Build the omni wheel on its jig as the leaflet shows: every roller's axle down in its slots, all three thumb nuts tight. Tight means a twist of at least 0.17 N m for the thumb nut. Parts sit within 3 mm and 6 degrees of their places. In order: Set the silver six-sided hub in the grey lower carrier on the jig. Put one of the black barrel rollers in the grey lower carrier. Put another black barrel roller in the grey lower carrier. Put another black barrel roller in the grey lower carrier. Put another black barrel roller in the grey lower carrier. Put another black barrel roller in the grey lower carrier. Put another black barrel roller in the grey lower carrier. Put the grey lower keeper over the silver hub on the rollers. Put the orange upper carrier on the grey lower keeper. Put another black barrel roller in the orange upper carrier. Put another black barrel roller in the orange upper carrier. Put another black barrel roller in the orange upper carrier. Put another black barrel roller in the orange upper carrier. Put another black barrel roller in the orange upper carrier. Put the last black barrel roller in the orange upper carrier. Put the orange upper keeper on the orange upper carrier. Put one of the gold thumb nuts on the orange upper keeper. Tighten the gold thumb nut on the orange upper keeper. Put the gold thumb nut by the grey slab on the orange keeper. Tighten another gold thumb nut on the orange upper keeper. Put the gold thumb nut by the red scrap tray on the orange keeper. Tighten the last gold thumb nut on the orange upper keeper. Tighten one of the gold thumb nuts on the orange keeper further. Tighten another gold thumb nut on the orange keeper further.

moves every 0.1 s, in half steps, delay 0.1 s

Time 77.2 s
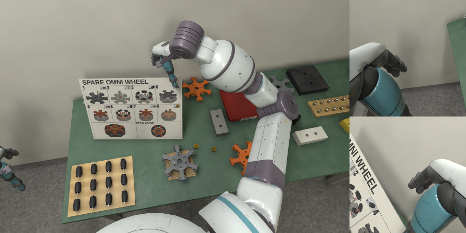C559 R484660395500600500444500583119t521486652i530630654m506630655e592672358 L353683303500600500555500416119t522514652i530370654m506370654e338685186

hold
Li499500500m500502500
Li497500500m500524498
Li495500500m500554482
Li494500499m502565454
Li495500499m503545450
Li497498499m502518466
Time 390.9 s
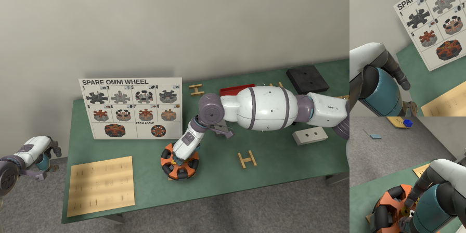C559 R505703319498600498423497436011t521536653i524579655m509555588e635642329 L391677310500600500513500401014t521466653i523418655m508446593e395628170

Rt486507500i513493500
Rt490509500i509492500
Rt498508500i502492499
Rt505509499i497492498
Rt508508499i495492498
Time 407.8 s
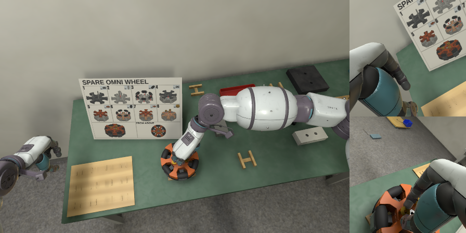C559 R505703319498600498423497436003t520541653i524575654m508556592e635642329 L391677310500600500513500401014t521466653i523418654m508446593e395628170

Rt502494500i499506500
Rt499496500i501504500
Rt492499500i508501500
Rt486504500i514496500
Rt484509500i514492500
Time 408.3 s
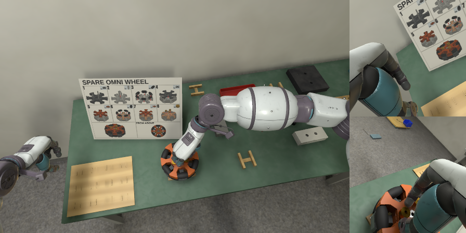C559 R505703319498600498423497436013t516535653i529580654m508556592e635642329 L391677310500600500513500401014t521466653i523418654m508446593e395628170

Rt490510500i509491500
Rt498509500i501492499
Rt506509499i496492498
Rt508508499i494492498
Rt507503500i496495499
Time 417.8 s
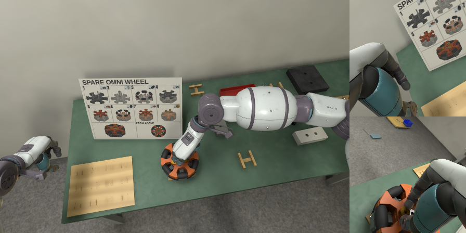C559 R505703319498600498423497436005t521540652i524576654m508556592e635642329 L391677310500600500513500401014t521466653i523418655m508446593e395628170

Rt500497500
Rt498499500i500501500
Ri501501500
Rt501500500i499500500
Rt500500501i499501500m500499501
hold
R500500500t499500500
R502486501
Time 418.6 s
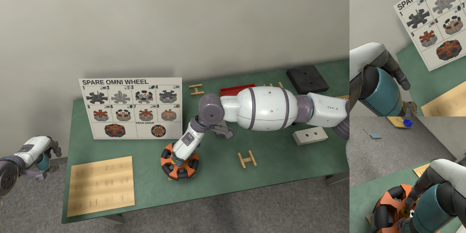C559 R505703319498600498423497436014t522534654i523582655m509555593e635642329 L391677310500600500513500401014t521466653i523418655m509446593e395628170

R505464503
R531456515500502500500t500498500i499502500
R565466531500504500500e563484485
R595482547500504500500e585490477
R610490554500504500500i500501500e591500471
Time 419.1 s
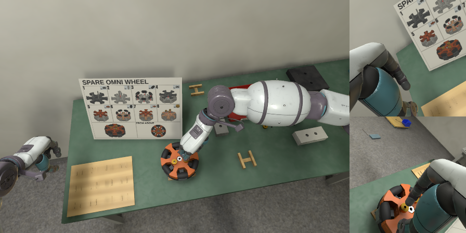C559 R514695324498600499422497437016t521533653i523584655m509555593e642639328 L391677310500600500513500401014t521466653i523418655m508446593e395628170

R613498556e594506466
R613502556499502497500e585506466
R612502555499504497500e579504464
R613500556e575504462
R615500557501504498500e568506462
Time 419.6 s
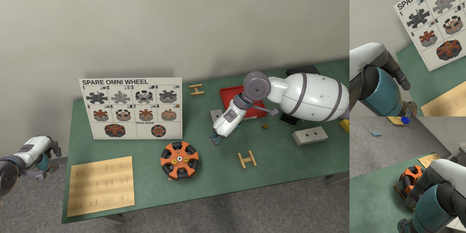C559 R544695338497600499420497440017t521532653i523584655m509555593e666640319 L391677310500600500513500401014t521466653i523418655m508446593e395628170

R615500557e564504462
R613502556499502497500e559500461
R612500558499504497500e550502465
R612502558e543502468
R613504556499504497500e541502469
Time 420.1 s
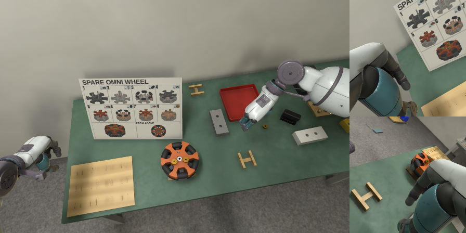C559 R574694354497600499418497442017t521532653i523584655m509555593e683641308 L391677310500600500513500401014t521466653i523418655m508446593e395627170

R610512554e533504473
R604532553501502498500e530510474
R582558542501502498500e520516482
R553582528499502497500e506522494
R526580516499502497500e501520498
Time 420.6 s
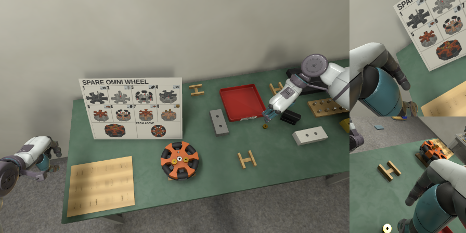C559 R600703366497600499417497444017t521532653i523584655m509555593e692644301 L391677310500600500513500401014t521466653i523418655m508446593e395628170

R509562508
R503536502
hold
hold
R500500500
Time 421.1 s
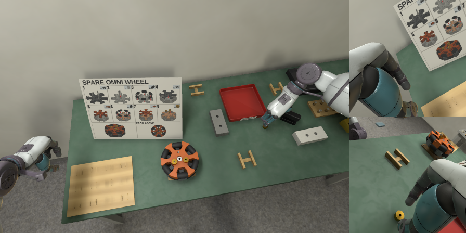C559 R603714367498600498417497445017t521532653i523584655m509555593e692647301 L391677310500600500513500401014t521466653i523418655m508446593e395628170

hold
R496514500
R488532497t500501500i500499500
R488544497t500504500i500496500
R494544499t500505500i500495500
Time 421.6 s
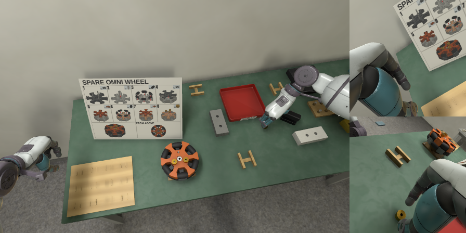C559 R601720367498600498417498445015t521534653i523583655m509555593e691649302 L391677310500600500513500401014t521466653i523418655m508446593e395628170

R498530499t500505500i500495500
R498512499502500501500t500504500i501495500
Rt500504500i501495500
Rt500504500i500497500
Rt500503499i500497499
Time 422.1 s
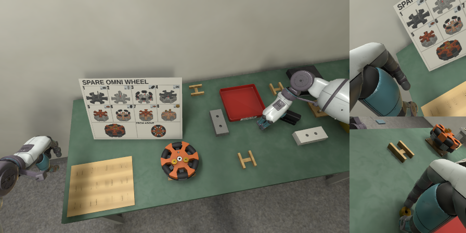C559 R601724367498600499417498445007t521538654i524577655m509555593e691651302 L391677310500600500513500401014t521466653i523418655m508446593e395628170

Rt501506498i501494498m500500497
Rt501509497i502491497m500499496
Rm500500496
Ri501491498m500500496
Rm500500496
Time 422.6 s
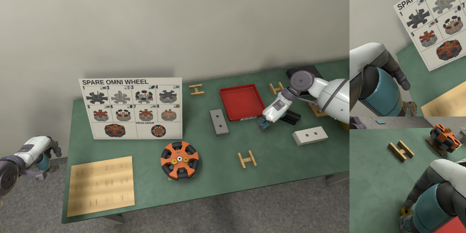C559 R601724367498600499417498445005t522540653i524576655m509555588e691651302 L391677310500600500513500401014t521466653i523418655m508446593e395628170

Rm500500496
R500484500
R498460499m500500496e504482498
R494428499e503472499
R489402495m500500496e503468499
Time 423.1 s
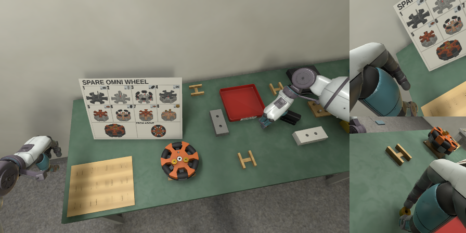C559 R600718367498600499417498445005t522540653i524576655m509555582e691649302 L391677310500600500513500401014t521466653i523418655m508446593e395628170

R471392487500498500500e493470507
R445400478m500501498e484472514
R414428468498496499500e471478524
R390466460e457490535
R376492456497496501500e451496538
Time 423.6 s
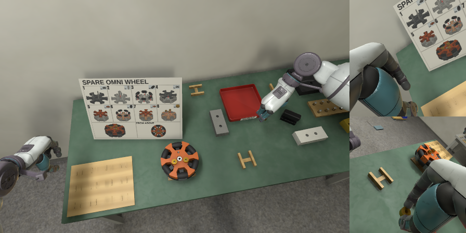C559 R586695361498600499418498443006t522540653i524576655m509556579e689642304 L391677309500600500513500401014t521466653i523418655m508446593e395627170

R375500455e444498541
R376500454499496502500e439500542
R377500452e434500542
R376500454501496503500e431496539
R376500454e424496540
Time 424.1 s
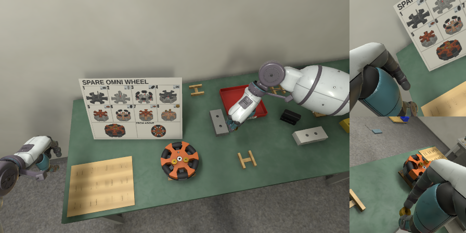C559 R553694349499600498419498441006t522540653i524576655m509556579e673641315 L391677310500600500513500401014t521466653i523418655m508446593e395628170

R375502455499498502500e414496541
R375502455500496500500e408496539
R375500455e409496533
R376500454501498503500e404498530
R384504456501496503500e404498525
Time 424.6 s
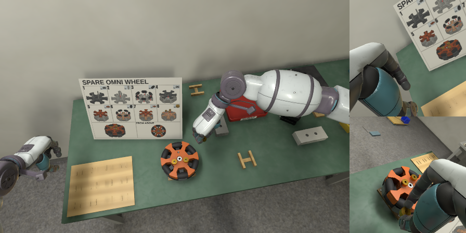C559 R520694337499600498421498439006t522540653i524576655m509556579e649639326 L391677310500600500513500401014t521466653i523418655m508446593e395628170

R393512460e407502520
R413516470501498503500e428508514
R442524480501498503500e453514508
R473522490e479512503
R491508499e493502500
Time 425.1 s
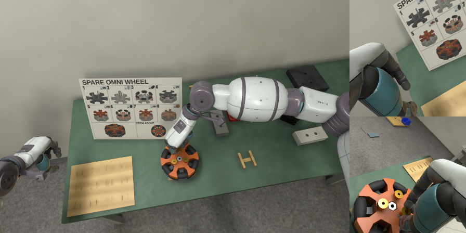C559 R498699329499600498423498436006t522540653i524576655m509556579e627640331 L391677310500600500513500401014t521466653i523418655m508446593e395628170

R500502500499500502500
hold
R500502500
R500504500
R501508498
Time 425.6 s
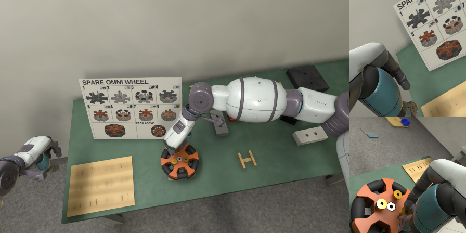C559 R497699328498600498423497436006t522540653i524576655m509556579e626641331 L391677310500600500513500401014t521466653i523418655m508446593e395628170

R502510497
R501510498
R500510500
R500510500
R500510500
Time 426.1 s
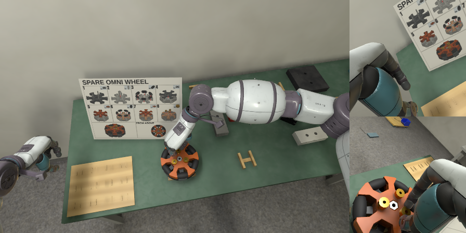C559 R497702328498600498423497436006t522540653i524576655m509556579e626642331 L391677310500600500513500401014t521466653i523418655m508446593e395628170

R500508500
R500500500
hold
hold
hold
hold
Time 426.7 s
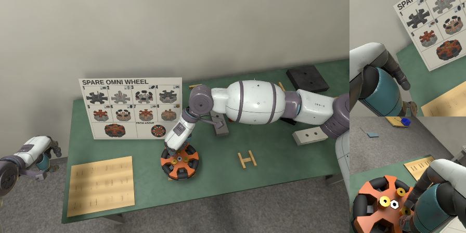C559 R498702328498600498423497436006t522539653i524576655m509556579e627643331 L391677310500600500513500401014t521466653i523418655m508446593e395628170

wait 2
Rt500502499i500498499m500500502
Rt500495500i500505500m500500503
Rt497496500i502504500m500500503
Rt492499500i508502500m500500503
Rt487504500i513496500m500500503
Rt486508500i513493500
Rt492508500i508492500m500500502
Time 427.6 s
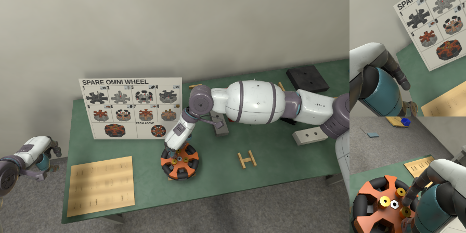C559 R497703328498600498423497436008t511538653i535577655m509556584e627643331 L391677310500600500513500401014t521466653i523418655m508446593e395628170

Rt499508500i501492500
Rt506509499i496492498
Rt507508499i494491498m500500501
Rt507504500i496495499
Rt507503500i496496498m500500501
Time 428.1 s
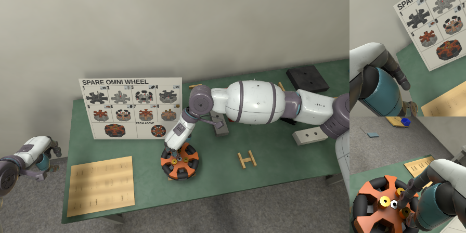C559 R498703328498600498423497436000t508547653i537569655m509556586e627643331 L391677310500600500513500401014t521466653i523418655m508446593e395628170

Rt508503500i496496498
Rt509503499i495496498
Rt510503498i495496497
Rt511504498i494495497m500500501
Rt510505498i494494497
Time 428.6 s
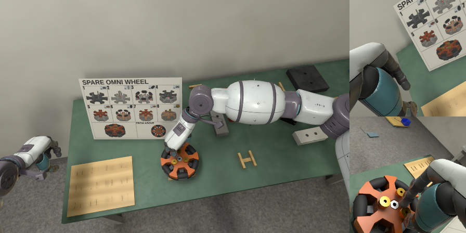C559 R497703328498600498423497436001t512543653i532573656m509556587e626643331 L391677310500600500513500401014t521466653i523418655m508446593e395628170

Rt510506498i495493498
Ri497493498
Rt504499500i498501500
Rt502496500i500504500
Rt501496500i501504500
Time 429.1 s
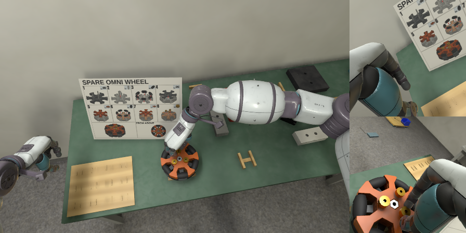C559 R497703328498600498423497436008t520538653i524577655m509556587e626643331 L391677310500600500513500401014t521466653i523418655m508446593e395628170

Rt495498500i505502500
Rt489502500i510498500
Rt485507500i513494500
Rt488509500i511493500
Rt496509499i504493499
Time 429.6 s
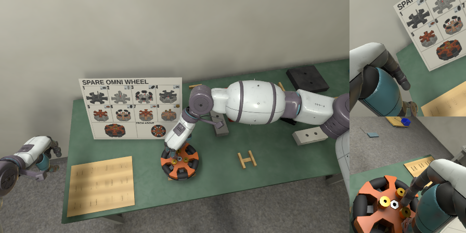C559 R497703328498600498423497436008t510538653i535577655m509556587e627643331 L391677310500600500513500401014t521466653i523418655m508446593e395628170

Rt504509499i498492498
Rt508509499i495491498
Rt508505500i495494499
Rt508504500
Rt508503500i496495498
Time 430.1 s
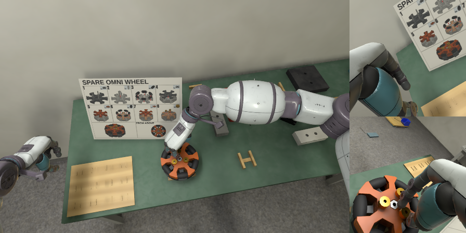C559 R497702328498600498423497436000t508547653i537570655m509556587e626643331 L391677310500600500513500401014t521466653i523418655m508446593e395628170

Rt509503499i496495498
Rt510503498i494495497
Rt511504498i494495497
Rt511504498i494494497
Rt511506499i495493498
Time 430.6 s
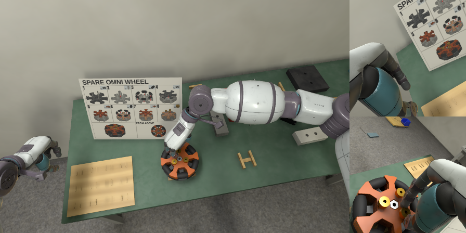C559 R497703328498600498423497436002t513542653i530574655m509556587e626643331 L391677310500600500513500401014t521466653i523418655m508446593e395628170

Rt509507498
Rt504499500i497500500
Rt502497500i499503500
Rt501495500i500504500
Rt498497500i503503500
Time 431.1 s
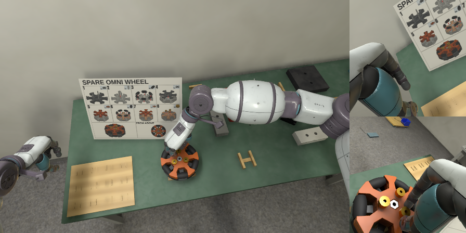C559 R497703328498600498423497436008t520538653i523577656m509556587e626643331 L391677310500600500513500401014t521466653i523418655m508446593e395628170

Rt492500500i509500500
Rt487505500i513495500
Rt487508500i513492500
Rt493509500i507493499
Rt500509499i499493498
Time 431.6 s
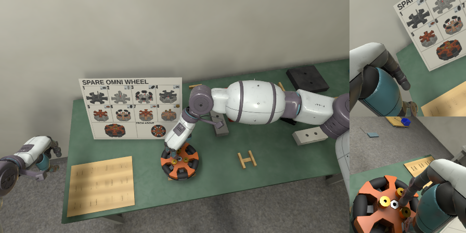C559 R498703328498600498423497436005t508540653i538575656m509556587e627643331 L391677310500600500513500401014t521466653i523418655m508446593e395628170

Rt506509499i495492498
Rt507508499i495492498
Rt507503500i496495499
Rt507503500
Rt508503499i496496498
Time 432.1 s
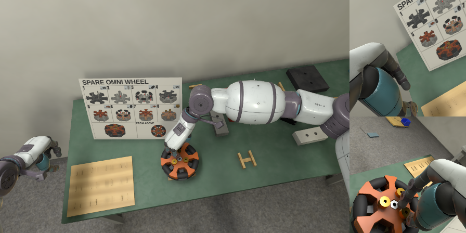C559 R498702328498600498423497436000t508547653i536569655m509556587e627643331 L391677310500600500513500401014t521466653i523418655m508446593e395628170

Rt509503499i495496498
Rt510503498i494496497
Rt511504498i494495497
Rt511505498i495494498
Rt510507498i496493498
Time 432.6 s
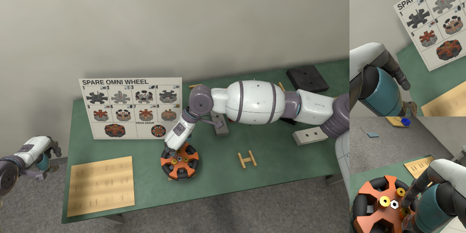C559 R497703328498600498423497436004t515541653i528574655m509556587e626643331 L391677310500600500513500401014t521466653i523418655m508446593e395628170

Ri497493498
Rt503498500i498502500
Rt502496500i500505500
Rt500496500i501504500
Rt494499500i506502500
